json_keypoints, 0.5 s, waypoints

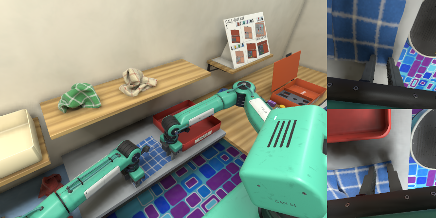R 520 -85 854, 1 -1 -100, -100 -9 0, 22. L 498 131 854, -1 -1 -100, -100 -10 1, 22. Base. Camera 65 281 1605, 64 -46 -61, -59 -81 -1
{"right": {"points": [519.3, -84.9, 973.6, 541.0, -83.5, 853.7, 498.8, -87.5, 853.5]}, "left": {"points": [499.2, 131.9, 973.6, 477.2, 128.7, 853.9, 519.1, 132.7, 853.5]}, "base": [0.0, 0.0, 0.000]}

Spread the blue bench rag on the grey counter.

{"right": {"points": [525.0, -84.9, 971.3, 541.2, -83.9, 851.3, 509.8, -87.1, 851.2]}, "left": {"points": [505.9, 131.6, 970.8, 487.7, 129.5, 851.0, 520.5, 132.8, 850.5]}, "base": [-0.1, -0.1, 0.000]}
